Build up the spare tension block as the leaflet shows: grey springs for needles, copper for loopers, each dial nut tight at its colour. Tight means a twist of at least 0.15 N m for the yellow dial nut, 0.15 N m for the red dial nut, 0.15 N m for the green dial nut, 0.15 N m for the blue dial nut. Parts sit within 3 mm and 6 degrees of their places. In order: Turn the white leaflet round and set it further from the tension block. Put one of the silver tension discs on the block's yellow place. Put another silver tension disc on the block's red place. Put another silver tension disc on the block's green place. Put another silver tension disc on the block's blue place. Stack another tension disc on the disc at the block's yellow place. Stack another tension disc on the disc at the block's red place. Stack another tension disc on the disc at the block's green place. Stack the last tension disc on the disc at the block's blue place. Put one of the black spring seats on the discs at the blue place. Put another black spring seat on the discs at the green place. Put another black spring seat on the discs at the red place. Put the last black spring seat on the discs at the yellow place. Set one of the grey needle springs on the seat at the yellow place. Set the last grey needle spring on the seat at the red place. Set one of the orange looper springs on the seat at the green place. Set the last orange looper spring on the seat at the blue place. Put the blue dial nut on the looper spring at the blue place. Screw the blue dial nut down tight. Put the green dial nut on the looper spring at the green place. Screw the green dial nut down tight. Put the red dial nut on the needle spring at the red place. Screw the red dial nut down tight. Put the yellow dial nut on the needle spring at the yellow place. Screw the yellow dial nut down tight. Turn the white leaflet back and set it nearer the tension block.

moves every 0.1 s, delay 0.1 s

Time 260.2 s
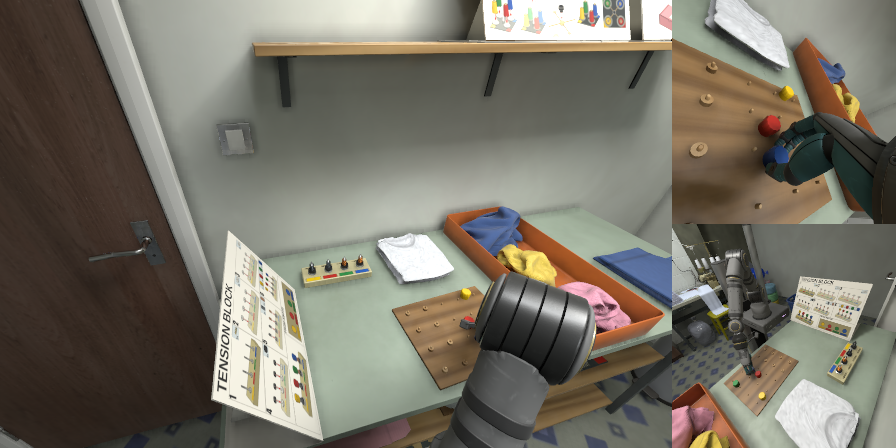C534 R598662365500600500544500590021t513523604i520557605m505557605e551560298

R499473501500499500500
R496464504500496500500
R492457509500492500500
R483456517500489500500
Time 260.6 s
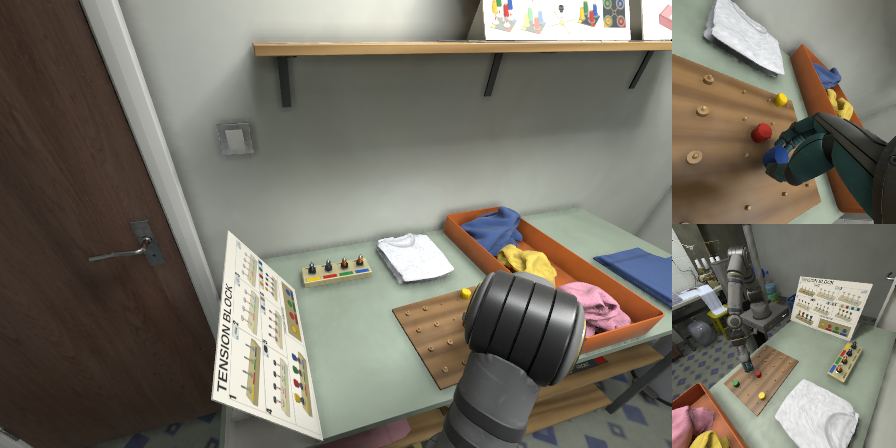C534 R597654365500600500542500591021t513523604i520557605m505557605e546558297

R472459526500486500500
R462468536500485500500
R456479543500484500500
R452488546500483500500
